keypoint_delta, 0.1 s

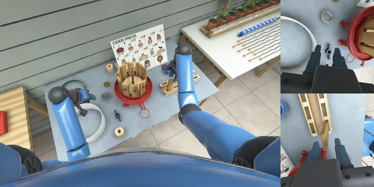R 213 715 508, 0 100 0, 46 0 -89, 34. L -275 681 338, 20 90 38, 89 -33 31, 30. Base. Camera 909, 0 88 48, 100 0 0

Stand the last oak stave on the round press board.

R500500500493500513507500486 L500500500 B500500500
